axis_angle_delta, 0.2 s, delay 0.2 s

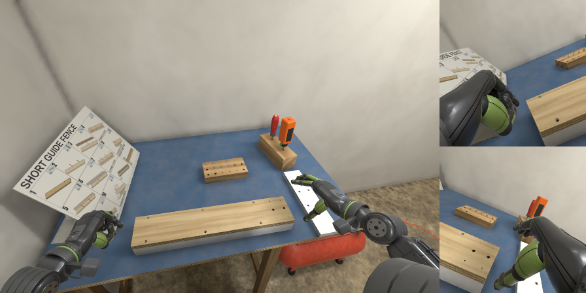R 339 -452 911, 52 20 -83, 84 -26 47, 96, tips 15 -12 123, 21 105 124, 4 106 125, -12 106 122, -28 104 102. L 506 73 908, 31 -47 -83, -85 26 -46, 0, tips 21 -44 80, 17 -48 124, 6 -44 75, -10 -40 66, -22 -38 59. Base. Camera 97 -40 1449, 69 -35 -63, -45 -89 0

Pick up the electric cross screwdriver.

right position: 3.2 -1.5 0.1; rotation: -0.42 0.88 0.22 2.2; gripper: 7.3; thumb: 0.0 1.6 0.1; index: 0.0 -1.6 0.1; middle: 0.0 -1.4 0.0; ring: 0.0 -1.2 -0.1; little: 0.0 -1.2 0.6
left position: 0.0 0.0 0.0; thumb: 0.0 0.0 0.0; index: -0.1 0.0 0.0; middle: 0.0 0.1 0.0; ring: 0.0 0.0 0.0; little: 0.1 0.0 0.1
base: 0.0 0.0 0.0
